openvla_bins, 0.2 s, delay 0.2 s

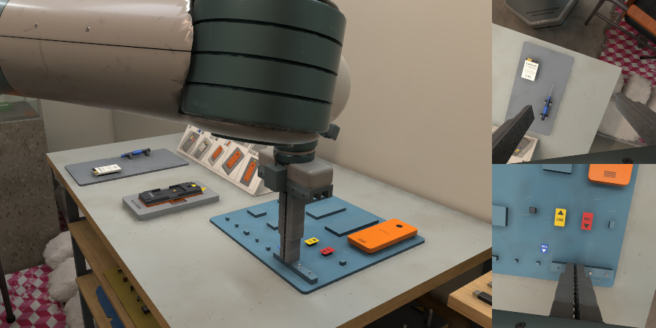R 72 146 713, -1 94 33, 54 28 -79, 3. L -454 -253 1156, -1 94 33, -87 -17 47, 128. Base. Camera 402, 0 -94 -33

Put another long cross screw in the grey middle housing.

121 103 130 128 128 128 0 128 128 128 128 128 128 255 128 128 128
